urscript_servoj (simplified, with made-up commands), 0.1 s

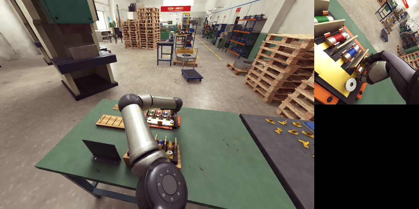R joints 112 48 -83 95 110 -49 -68, 50 -665 906, 0 7 -100, -1 -100 -7, 32, tips 13 17 104, 20 61 105, 5 62 105, -8 33 55. Torso joints 771. Base. Head -80 38. Camera 65 -85 1457, 14 -78 -61, -98 -17 0
servoj([1.9480, 0.8383, -1.4495, 1.6639, 1.9208, -0.8472, -1.1843])
rq_move(155)
set_thumb([0.013, 0.017, 0.104])
set_index([0.020, 0.061, 0.105])
set_middle([0.005, 0.062, 0.105])
set_ring([-0.008, 0.033, 0.055])
set_torso([0.771])
set_base([0.000, 0.000, 0.0000])
set_head([-1.3959, 0.6621])

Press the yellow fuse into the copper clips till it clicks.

servoj([1.9146, 0.8734, -1.3891, 1.6316, 1.9363, -0.8221, -1.1934])
rq_move(153)
set_thumb([0.013, 0.017, 0.105])
set_index([0.020, 0.062, 0.106])
set_ring([-0.008, 0.033, 0.056])
